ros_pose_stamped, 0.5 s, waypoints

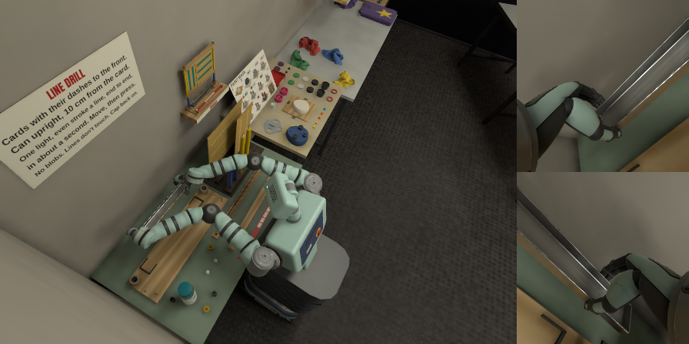R 701 97 124, 1 0 -100, 100 7 1, 45, tips 13 8 104, 18 65 105, 4 66 105. L 679 425 127, 2 1 -100, -100 -7 -2, 45, tips 13 -9 105, 18 -66 106, 3 -66 105. Base. Camera 62 590 1481, 22 -50 -84, -84 -54 10
right_pose: {position: {x: 0.7007, y: 0.0969, z: 0.1243}, orientation: {x: 0.681, y: 0.732, z: 0.006, w: 0.004}}
right_gripper: {position: 0.0447}
right_thumb: {thumb_x: 0.0129, thumb_y: 0.0083, thumb_z: 0.1044}
right_index: {index_x: 0.0180, index_y: 0.0654, index_z: 0.1054}
right_middle: {middle_x: 0.0036, middle_y: 0.0658, middle_z: 0.1054}
left_pose: {position: {x: 0.6787, y: 0.4252, z: 0.1272}, orientation: {x: -0.731, y: 0.682, z: -0.003, w: 0.008}}
left_gripper: {position: 0.0447}
left_thumb: {thumb_x: 0.0128, thumb_y: -0.0087, thumb_z: 0.1046}
left_index: {index_x: 0.0175, index_y: -0.0656, index_z: 0.1055}
left_middle: {middle_x: 0.0034, middle_y: -0.0662, middle_z: 0.1052}
base: {forward: 0.0000, left: 0.0000, turn_left: 0.000}

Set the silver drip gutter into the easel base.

right_pose: {position: {x: 0.6739, y: 0.1142, z: 0.1131}, orientation: {x: 0.681, y: 0.732, z: 0.005, w: 0.003}}
right_gripper: {position: 0.0298}
right_thumb: {thumb_x: 0.0149, thumb_y: 0.0283, thumb_z: 0.1014}
right_index: {index_x: 0.0169, index_y: 0.0519, index_z: 0.1031}
right_middle: {middle_x: 0.0037, middle_y: 0.0584, middle_z: 0.1037}
left_pose: {position: {x: 0.6512, y: 0.4430, z: 0.1143}, orientation: {x: -0.731, y: 0.682, z: -0.003, w: 0.009}}
left_gripper: {position: 0.0298}
left_thumb: {thumb_x: 0.0144, thumb_y: -0.0305, thumb_z: 0.1016}
left_index: {index_x: 0.0172, index_y: -0.0535, index_z: 0.1036}
left_middle: {middle_x: 0.0036, middle_y: -0.0591, middle_z: 0.1043}
base: {forward: 0.0000, left: -0.0002, turn_left: 0.000}
